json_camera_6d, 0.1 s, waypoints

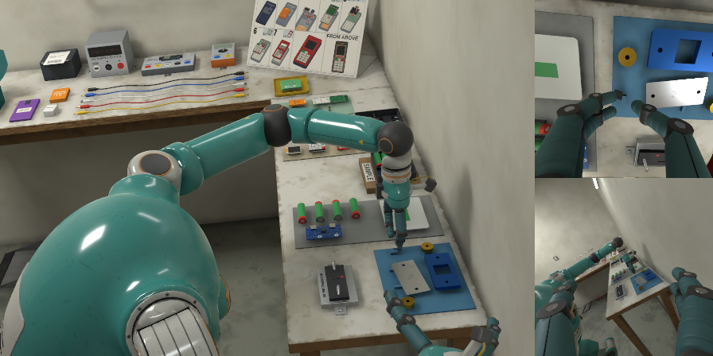R 242 193 1008, 8 -47 88, 94 33 9, 126, tips 0 -75 146, 12 74 147, -12 74 147. L 280 124 1555, 11 86 50, 4 50 -87, 19, tips 0 19 145, 12 -17 146, -12 -18 147. Base. Camera 995, -11 -85 -52
{"right": {"position": [0.242, 0.193, 1.008], "rotation": [0.327, -0.822, -0.467, 0.942, 0.325, 0.086], "gripper": 0.126, "thumb": [0.000, -0.075, 0.146], "index": [0.012, 0.074, 0.147], "middle": [-0.012, 0.074, 0.147]}, "left": {"position": [0.280, 0.124, 1.555], "rotation": [0.993, -0.112, -0.024, 0.035, 0.497, -0.867], "gripper": 0.019, "thumb": [0.000, 0.019, 0.145], "index": [0.012, -0.017, 0.146], "middle": [-0.012, -0.018, 0.147]}, "base": [0.000, 0.000, 0.000]}

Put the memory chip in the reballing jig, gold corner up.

{"right": {"position": [0.242, 0.192, 1.008], "rotation": [0.327, -0.822, -0.467, 0.942, 0.325, 0.086], "gripper": 0.126, "thumb": [0.000, -0.075, 0.146], "index": [0.012, 0.074, 0.147], "middle": [-0.012, 0.074, 0.147]}, "left": {"position": [0.279, 0.119, 1.565], "rotation": [0.994, -0.095, -0.044, -0.026, 0.191, -0.981], "gripper": 0.010, "thumb": [0.000, 0.015, 0.145], "index": [0.012, -0.013, 0.146], "middle": [-0.012, -0.013, 0.147]}, "base": [0.000, 0.000, 0.000]}
